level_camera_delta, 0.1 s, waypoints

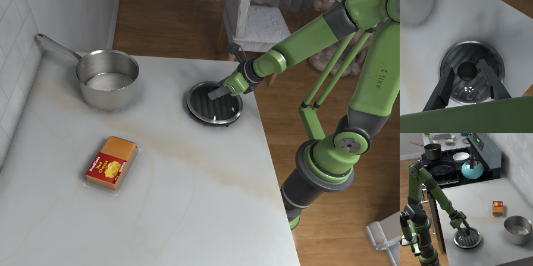R 137 607 627, -48 83 30, 53 0 85, 54. Camera 1595, 11 79 60, 99 -14 0

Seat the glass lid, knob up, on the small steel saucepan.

R499510500500500501500
